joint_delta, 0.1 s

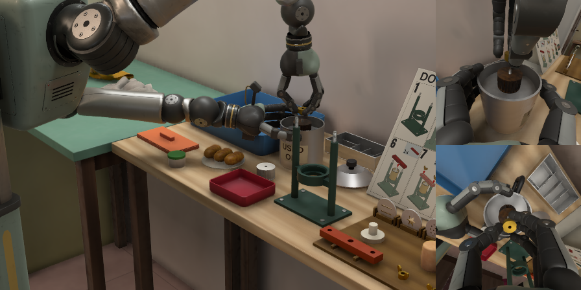R joints -42 141 21 98 -53 26 -162, 554 -406 998, 4 -5 -100, 48 -87 7, 19, tips 0 -17 144, 23 9 144, 0 20 147, -23 9 144. L joints 39 -12 -67 64 -6 -7 120, 555 -396 943, 41 -90 -13, -91 -41 -1, 102, tips 0 62 145, 23 -51 147, 0 -57 146, -23 -56 146. Torso joints 733. Base. Camera -898 -1193 1584, 75 54 -38, 57 -82 -2

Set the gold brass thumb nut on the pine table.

R518477510500459509618485t500510496i500501500m500486495r500500500 L500499500499500501500485t500495501i500500500m500505500r500504500 B500500500
